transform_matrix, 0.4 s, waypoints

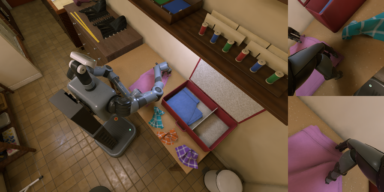R 740 -169 30, -14 3 -99, 98 -17 -14, 96, tips 17 -13 122, 29 105 124, 6 108 124, -13 40 66. L 331 -194 27, -20 10 -97, -87 44 22, 31, tips 17 -14 123, 26 -79 125, 6 -43 75, -13 -41 67. Base. Camera -113 -524 1218, 38 28 -88, 60 -80 0
right matrix: 0.171 0.975 -0.139 0.740 0.985 -0.169 0.030 -0.169 0.006 -0.142 -0.990 0.030; gripper: 0.096; thumb: 0.017 -0.013 0.122; index: 0.029 0.105 0.124; middle: 0.006 0.108 0.124; ring: -0.013 0.040 0.066
left matrix: -0.447 -0.871 -0.202 0.331 -0.894 0.437 0.096 -0.194 0.005 0.223 -0.975 0.027; gripper: 0.031; thumb: 0.017 -0.014 0.123; index: 0.026 -0.079 0.125; middle: 0.006 -0.043 0.075; ring: -0.013 -0.041 0.067
base: 0.000 0.000 0.000

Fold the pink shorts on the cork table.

right matrix: 0.169 0.976 -0.140 0.737 0.986 -0.166 0.034 -0.169 0.009 -0.143 -0.990 0.053; gripper: 0.073; thumb: 0.017 0.003 0.123; index: 0.027 0.090 0.125; middle: 0.006 0.090 0.125
left matrix: -0.449 -0.871 -0.199 0.337 -0.894 0.439 0.094 -0.194 0.006 0.220 -0.976 0.047; gripper: 0.030
base: 0.000 0.000 0.001
